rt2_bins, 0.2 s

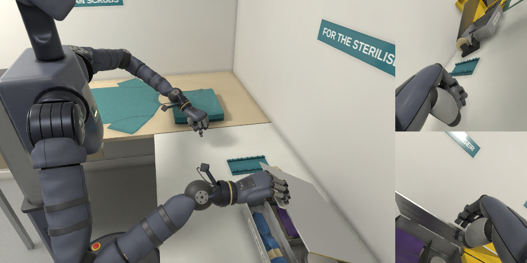R 574 -383 1075, 73 -9 -67, 67 -8 74, 9, tips 15 35 124, 21 58 125, 4 58 125, -13 59 122, -28 61 109. L 529 165 922, 21 -32 -93, -50 78 -38, 0, tips 22 -44 80, 18 -48 125, 6 -44 74, -10 -40 66, -22 -39 60. Base. Camera 236 -794 1611, 23 80 -56, 96 -28 -1

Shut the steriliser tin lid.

0 118 129 111 127 121 128 240 128 128 128 128 128 128 128 128 128 128 128 128 128 128 128 128 128 128 128 128 128 255 128 128 128 128 128 128 128 128 128 128 128 128 128 128 128 128 128 128
